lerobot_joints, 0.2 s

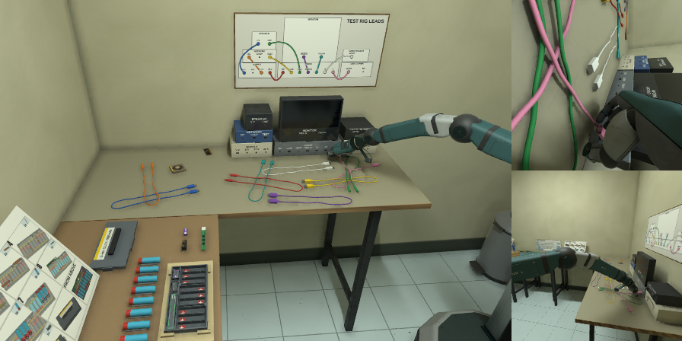R joints 54 74 47 7 -59, 522 -684 831, -16 -66 -74, 98 -20 -4, 10, tips 17 29 106, 17 65 108, 6 44 74. Torso joints 606. Base. Camera 1087 761 1633, -10 -85 -51, -99 11 2
{"j1.pos": 54.5, "j2.pos": 73.6, "j3.pos": 47.3, "j4.pos": 7.1, "j5.pos": -58.7, "grip.pos": 11, "thumb_x.pos": 17.3, "thumb_y.pos": 29.3, "thumb_z.pos": 106.2, "index_x.pos": 17.4, "index_y.pos": 65.4, "index_z.pos": 107.5, "middle_x.pos": 6.4, "middle_y.pos": 43.6, "middle_z.pos": 74.0, "t1.pos": 606.1, "forward.pos": 0.0, "left.pos": 0.0, "turn_left.pos": 0.0}

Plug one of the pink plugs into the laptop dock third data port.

{"j1.pos": 54.5, "j2.pos": 74.0, "j3.pos": 46.5, "j4.pos": 7.4, "j5.pos": -58.8, "grip.pos": 3, "thumb_x.pos": 17.3, "thumb_y.pos": 34.2, "thumb_z.pos": 106.2, "index_x.pos": 17.4, "index_y.pos": 60.5, "index_z.pos": 107.5, "middle_x.pos": 6.3, "middle_y.pos": 43.1, "middle_z.pos": 74.1, "t1.pos": 606.1, "forward.pos": 0.0, "left.pos": 0.0, "turn_left.pos": 0.0}
